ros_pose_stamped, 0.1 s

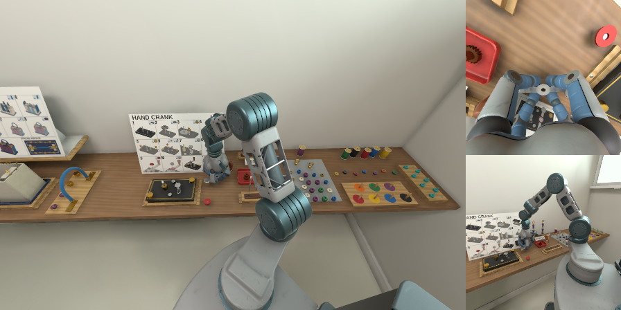R 460 -220 35, 0 0 -100, 83 55 0, 19, tips 0 -19 156, 19 0 157, 0 19 157, -19 0 157. Base. Head -43 45. Camera 0 107 742, 52 -48 -71, -68 -73 0
pose: {position: {x: 0.4595, y: -0.2196, z: 0.0353}, orientation: {x: -0.472, y: -0.882, z: 0.000, w: 0.001}}
gripper: {position: 0.0190}
thumb: {thumb_x: 0.0000, thumb_y: -0.0189, thumb_z: 0.1563}
index: {index_x: 0.0189, index_y: 0.0000, index_z: 0.1567}
middle: {middle_x: 0.0000, middle_y: 0.0191, middle_z: 0.1573}
ring: {ring_x: -0.0191, ring_y: 0.0000, ring_z: 0.1571}
base: {forward: 0.0000, left: 0.0000, turn_left: 0.000}
head: {pan: -0.753, tilt: 0.785}

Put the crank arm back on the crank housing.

pose: {position: {x: 0.4655, y: -0.2075, z: 0.0722}, orientation: {x: -0.449, y: -0.894, z: 0.000, w: 0.001}}
gripper: {position: 0.0045}
thumb: {thumb_x: 0.0000, thumb_y: 0.0071, thumb_z: 0.1400}
index: {index_x: -0.0193, index_y: 0.0000, index_z: 0.1282}
middle: {middle_x: 0.0000, middle_y: -0.0213, middle_z: 0.1267}
ring: {ring_x: 0.0210, ring_y: 0.0000, ring_z: 0.1266}
